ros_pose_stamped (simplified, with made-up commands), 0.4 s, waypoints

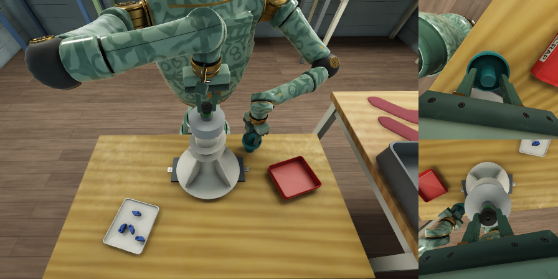R 358 -111 389, 0 -1 -100, -24 -97 1, 31. L 325 112 90, 0 1 -100, 99 14 0, 48. Base. Camera 743 -247 794, -55 20 -81, 36 93 -1
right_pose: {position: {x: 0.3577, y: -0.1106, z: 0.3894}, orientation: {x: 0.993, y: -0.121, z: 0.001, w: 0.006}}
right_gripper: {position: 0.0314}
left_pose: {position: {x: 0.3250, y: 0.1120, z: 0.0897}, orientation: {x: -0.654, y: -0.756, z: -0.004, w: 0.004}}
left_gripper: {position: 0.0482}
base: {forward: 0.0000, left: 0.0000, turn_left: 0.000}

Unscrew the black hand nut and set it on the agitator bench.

right_pose: {position: {x: 0.3604, y: -0.1112, z: 0.3911}, orientation: {x: 0.949, y: 0.316, z: -0.005, w: 0.003}}
right_gripper: {position: 0.0216}
left_pose: {position: {x: 0.3257, y: 0.1121, z: 0.0894}, orientation: {x: -0.654, y: -0.756, z: -0.004, w: 0.004}}
base: {forward: 0.0001, left: 0.0002, turn_left: 0.001}
